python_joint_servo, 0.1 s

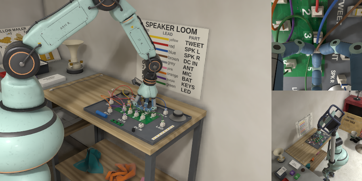R joints 25 45 98 19 37 -11, 461 -183 23, 1 17 -99, 86 -50 -8, 9, tips 0 -13 133, 11 8 132, -9 6 132. Torso joints 306. Base. Camera -412 -900 603, 69 61 -39, 67 -74 2
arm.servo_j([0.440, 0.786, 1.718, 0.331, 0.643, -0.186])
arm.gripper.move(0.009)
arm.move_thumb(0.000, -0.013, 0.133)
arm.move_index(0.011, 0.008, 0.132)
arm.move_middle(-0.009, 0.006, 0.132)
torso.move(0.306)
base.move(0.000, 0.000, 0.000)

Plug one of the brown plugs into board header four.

arm.servo_j([0.440, 0.783, 1.716, 0.306, 0.636, -0.174])
arm.gripper.move(0.000)
arm.move_thumb(0.000, -0.009, 0.131)
arm.move_index(0.007, 0.004, 0.130)
arm.move_middle(-0.006, 0.004, 0.130)
